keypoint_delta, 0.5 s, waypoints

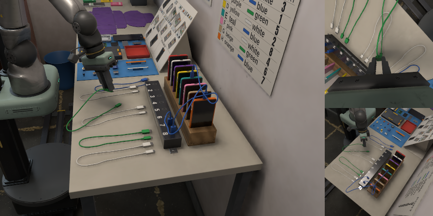R -169 533 852, 28 95 -13, -82 31 48, 15. Base. Camera 621, 2 59 81, 100 -4 0

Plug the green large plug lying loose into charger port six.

R573483477472483435491472404 B500500500
